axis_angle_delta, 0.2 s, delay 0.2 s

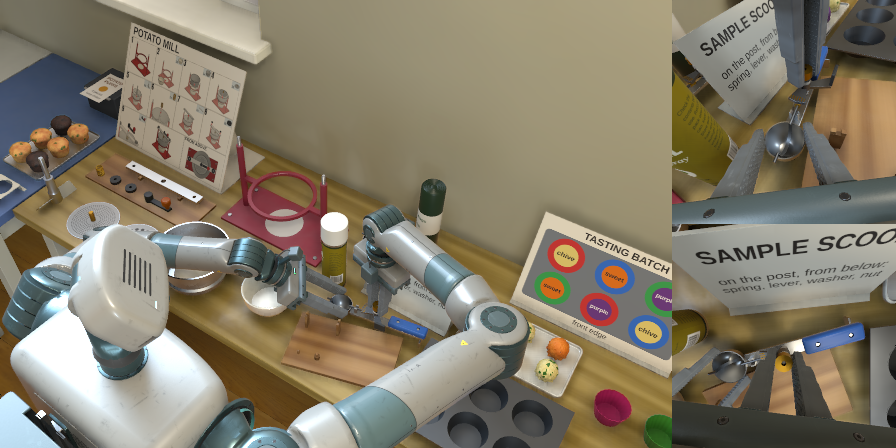R 620 -66 75, 0 0 -100, -21 -98 0, 22. L 598 23 42, 49 -59 -64, -77 -64 0, 52. Base. Camera -191 -546 1317, 56 41 -72, 60 -80 1

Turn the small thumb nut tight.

right position: 0.0 0.0 0.0; rotation: 0.00 0.00 -1.00 59.0; gripper: 1.4
left position: 0.1 0.1 0.0; rotation: 0.36 0.00 0.93 0.5; gripper: 4.6
base: 0.0 0.0 0.0
